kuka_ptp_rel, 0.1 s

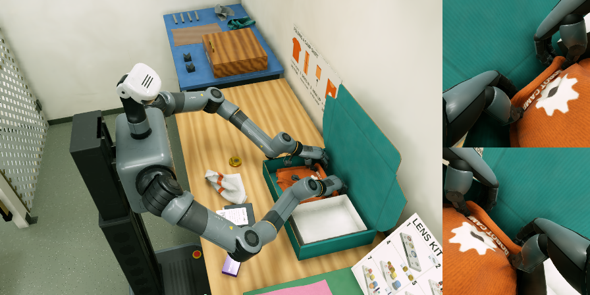R joints 45 36 -61 76 8 -32 64, 740 -93 32, 36 9 -93, 90 24 37, 18, tips 18 30 123, 25 65 124, 6 64 124, -14 64 121. L joints 63 38 -89 72 4 -30 94, 741 45 32, 35 -11 -93, -90 24 -37, 18, tips 17 -29 123, 25 -64 124, 6 -64 125, -14 -64 121. Torso joints 632. Base. Camera 150 -934 1214, 12 72 -69, 97 -22 -6

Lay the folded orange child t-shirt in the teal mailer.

R: GRIP(27.0)
R: SET_thumb({thumb_x -0.9, thumb_y -0.7, thumb_z -0.3})
L: GRIP(25.8)
